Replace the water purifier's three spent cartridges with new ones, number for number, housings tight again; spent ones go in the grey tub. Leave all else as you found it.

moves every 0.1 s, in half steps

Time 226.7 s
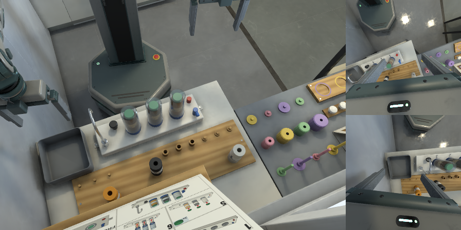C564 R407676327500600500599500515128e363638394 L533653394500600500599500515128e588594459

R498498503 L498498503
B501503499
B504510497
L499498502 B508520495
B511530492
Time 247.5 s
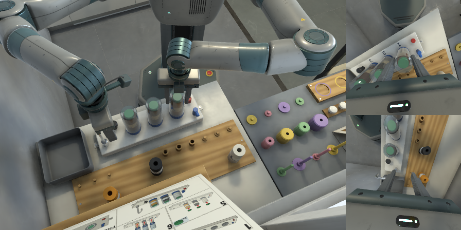C564 R454682322500600500537500407055e393630380 L506709361500600499599500513057e590631358

L503498502500346500500e496476505
L503498502500346500500
L503498502500346500500e494466508
L503498502500346500500
L503498502500346500500
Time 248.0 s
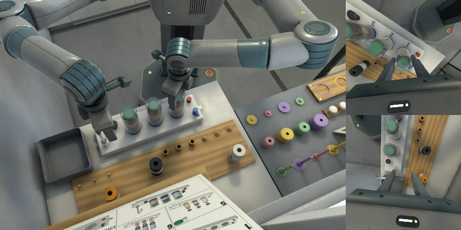C564 R454682322500600500537500407055e393630380 L506709361500600500539500592057e589626360

L503498502500346500500
L505498504500346500500e496468509
L505498504500346500500
L504498505500346500500
L504498505500346500500e490462513
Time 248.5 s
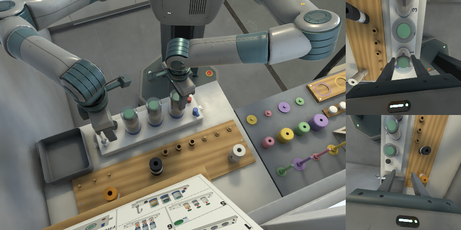C564 R454682322500600500537500407055e393630380 L506708361501600500440500580057e588619362

L504498505500346500500
L504498505500346500500
L504498505500346500500
L502498504500346500500e484456518
L502498504500346500500
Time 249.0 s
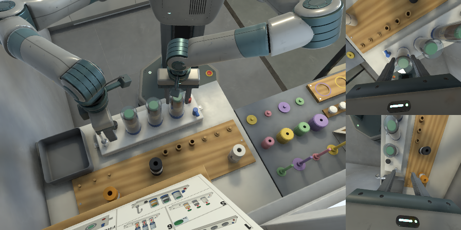C564 R454682322500600500537500407055e393630380 L506708361500600500401500488057e585611365

L502498504500346500500
L502498504500346500500
L502498504500354500500
L502498504500392500500
hold
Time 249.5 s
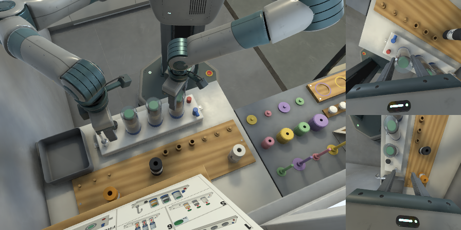C564 R454682322500600500537500407055e393630380 L506708361500600500455500411057e582601369

hold
hold
hold
hold
L502500504500546500510
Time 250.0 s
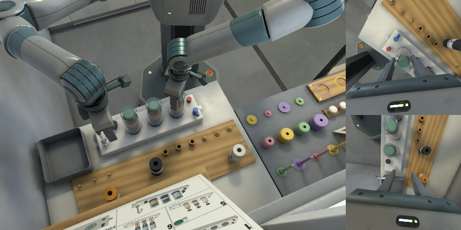C564 R454682322500600500537500407055e393630380 L506708361500600500465500406057e581600370

L502500504500592500500
L503498502500632500500
L503498500500648500500e519550475
L503498500500652500500
L502500501499652502500
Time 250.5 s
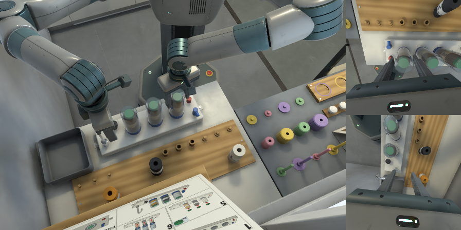C564 R454682322500600500537500407055e393630380 L506708361500600501409501458067e584608366

L500498503499652502500
L502498501499654502500
L502498501500654500500e512544484
L502500501500654500500
L502498501500654500500
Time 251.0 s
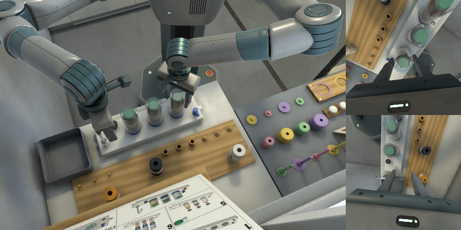C564 R454682322500600500537500407055e393630380 L506708361500600500418500557067e587617362

L503500502500654500500
L503498502500654500500e510538487
L502500501499652502500
L502498501500652500500
L500498503500654500500
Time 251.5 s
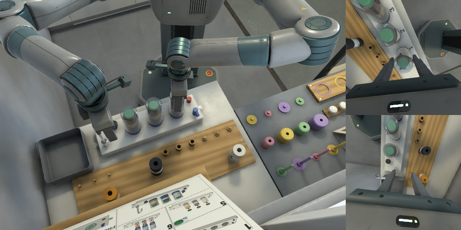C564 R454682322500600500537500407055e393630380 L506708361500600500507500600067e589624360

L500498503500654500500e506532492
L500498503500654500500
L502498501500654500500
L503498502500654500500
L503500502500654500500e505532494
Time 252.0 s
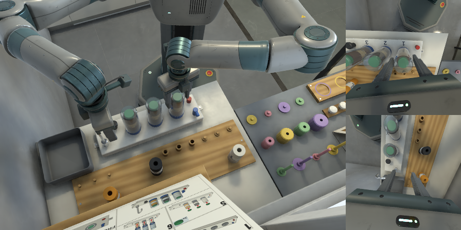C564 R454682322500600500537500407055e393630380 L506708361500600500590500544067e590630359

L502500501500654500500
L502500501500654500500
L502498501500652500500
L502498501500652500500e501524496
L502498504500654500500
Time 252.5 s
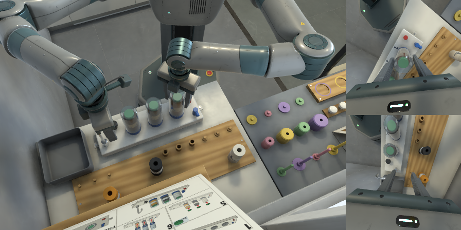C564 R454682322500600500537500407055e393630380 L506708361500600500583500445067e591636358

L502498501500654500500
L502498504500646500500
L502500501500608500500
hold
hold
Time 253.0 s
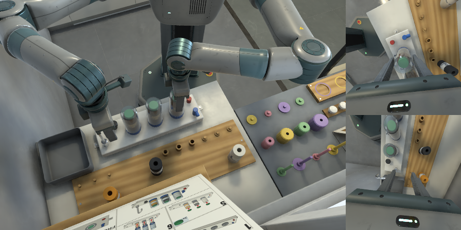C564 R454682322500600500537500407055e393630380 L506708361500600501512501401067e591640357

L500498503499508502479
hold
hold
L502498504
L502498504500492500500
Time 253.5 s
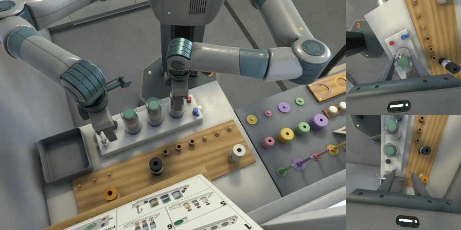C564 R454682322500600500537500407055e393630380 L506708361500600500509500400057e591640357

L502498504500454500500e502492501
L502498504500408500500
L502498504500372500500
L503498502500354500500e499476504
L503498502500348500500
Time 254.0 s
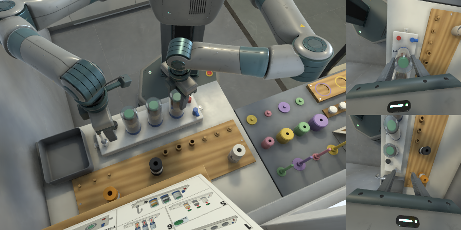C564 R454682322500600500537500407055e393630380 L506708361500600500569500427057e591637357

L503498502500346500500
L503498502500346500500
L503498502500346500500e496476505
L503498502500346500500
L503498502500346500500
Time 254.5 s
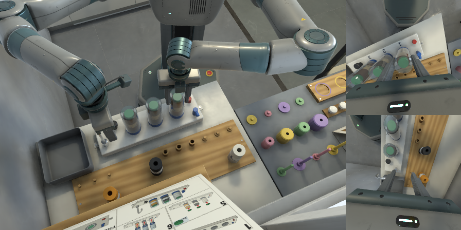C564 R454682322500600500537500407055e393630380 L506708361500600500597500523057e590632358

L503498502500346500500
L503498502500346500500e495470506
L503498502500346500500
L503498502500346500500
L503498502500346500500
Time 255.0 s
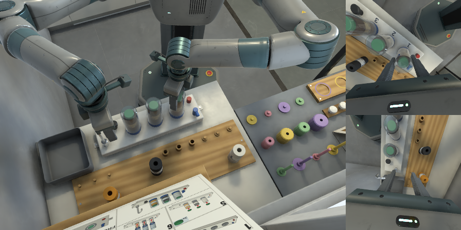C564 R454682322500600500537500407055e393630380 L506708361500600500529500596057e590626360

L503498502500346500500e491468508
L502498504500346500500
L502498504500346500500
L502498504500346500500e491464511
L502498504500346500500
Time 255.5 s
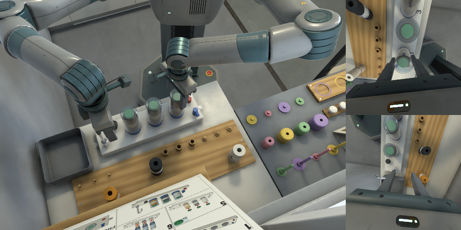C564 R454682322500600500537500407055e393630380 L506708361500600500432500573057e588619361

L502498504500346500500
L502498504500346500500e489460514
L502498504500346500500
L502498504500346500500
L502498504500346500500e483454519
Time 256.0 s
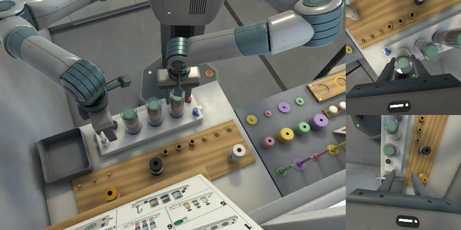C564 R454682322500600500537500407055e393630380 L506708361500600500402500478057e586611365

L502498504500346500500
L502498504500346500500
L502498504500354500500
L502498504500392500500
hold
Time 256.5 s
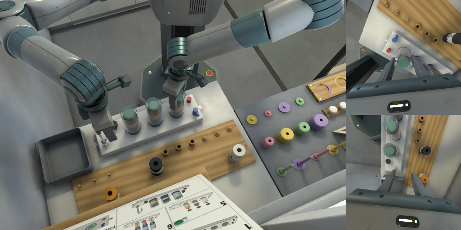C564 R454682322500600500537500407055e393630380 L506708361500600500459500409057e582601369

hold
hold
L502498504500498500500
hold
hold
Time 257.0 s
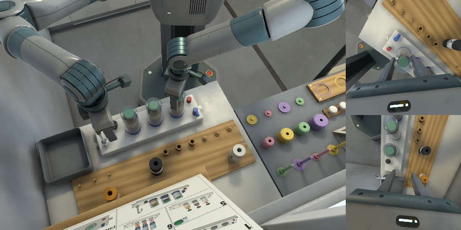C564 R454682322500600500537500407055e393630380 L506708361500600500466500406057e581600370

L502498504500546500510
L502498504500594500500
L502498504500634500500
L502498501500648500500e522552474
L503498500500652500500
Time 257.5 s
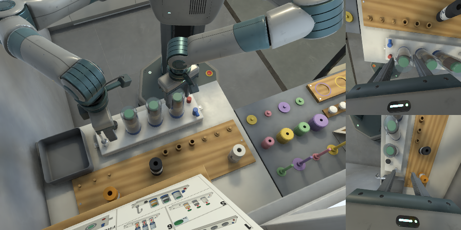C564 R454682322500600500537500407055e393630380 L506707361500600501414501448067e584606367

L502498501500652500500
L502500501499652502500
L502498501499652502500e516546482
L502500501499652502500
L503498502500646500500
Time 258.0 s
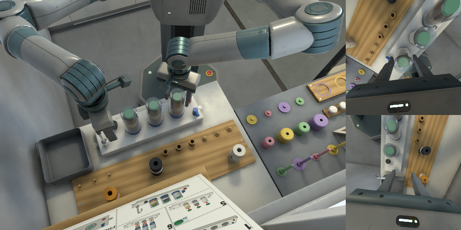C564 R454682322500600500537500407055e393630380 L506707361500600500412500547067e587615363

L502498501500608500500
hold
hold
L502498501500508500479
hold
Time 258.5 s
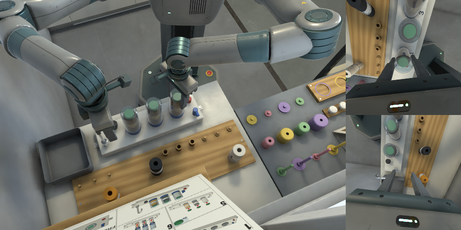C564 R454682322500600500537500407055e393630380 L506707361501600500435500576057e588619362

hold
hold
L502500504500492500500
L502498504500454500500
L502498504500408500500e494476508
L502498504500372500500
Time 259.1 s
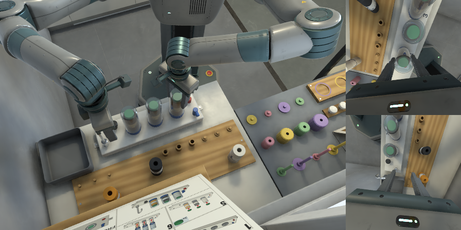C564 R454682322500600500537500407055e393630380 L506707361500600500422500563057e588618362

L502498504500356500500
L503498502500350500500e485458516
L503498502500348500500
L503498502500346500500
L503498502500346500500
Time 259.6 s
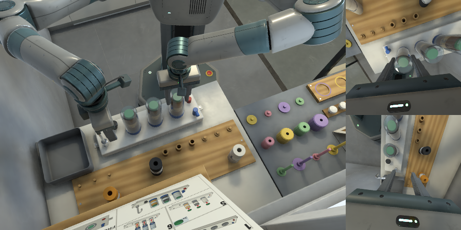C564 R454682322500600500537500407055e393630380 L506707361500600501405500468057e585609365

L503498502500346500500
L503498502500354500500
L503494502500394500500
L503490502501438498500
hold
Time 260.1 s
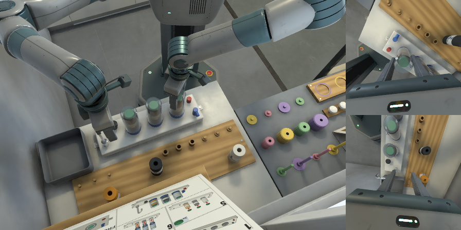C564 R454682322500600500537500407055e393630380 L506707361499600500462500408057e582601369

L503492502
hold
hold
L502468504
L502438504
